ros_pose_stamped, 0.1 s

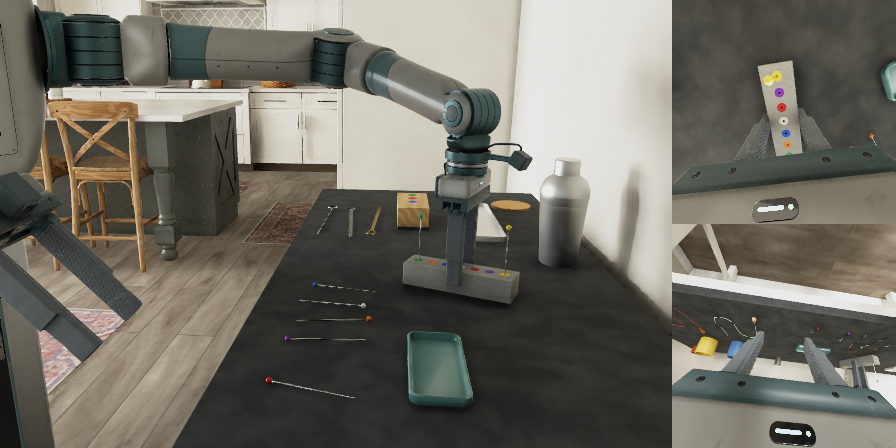R 609 59 126, 50 50 -71, -71 71 0, 74. L 574 631 32, 0 -1 -100, 37 -93 0, 50. Camera 1144 -93 369, -75 61 -27, 63 78 0
right_pose: {position: {x: 0.6091, y: 0.0591, z: 0.1260}, orientation: {x: -0.354, y: 0.854, z: 0.146, w: 0.352}}
right_gripper: {position: 0.0738}
left_pose: {position: {x: 0.5744, y: 0.6307, z: 0.0317}, orientation: {x: 0.982, y: 0.190, z: -0.002, w: 0.003}}
left_gripper: {position: 0.0498}

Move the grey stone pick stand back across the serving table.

right_pose: {position: {x: 0.6087, y: 0.0589, z: 0.1263}, orientation: {x: -0.354, y: 0.854, z: 0.146, w: 0.353}}
left_pose: {position: {x: 0.5734, y: 0.6307, z: 0.0291}, orientation: {x: 0.982, y: 0.190, z: -0.002, w: 0.002}}
left_gripper: {position: 0.0396}
